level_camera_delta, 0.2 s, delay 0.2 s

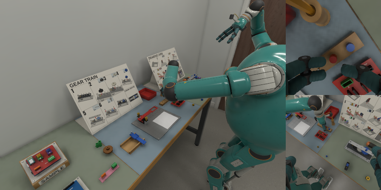R 524 183 996, -63 78 -4, 6 9 99, 126, tips 0 -75 146, 12 74 147, -12 74 147. L 179 555 910, -6 100 -1, 99 6 14, 22, tips 0 20 129, 12 -19 131, -12 -18 131. Base. Camera 589, -1 51 86, 100 2 0

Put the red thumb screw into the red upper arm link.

R500500500 L499511501500500500501t500500500i500500500m500500500
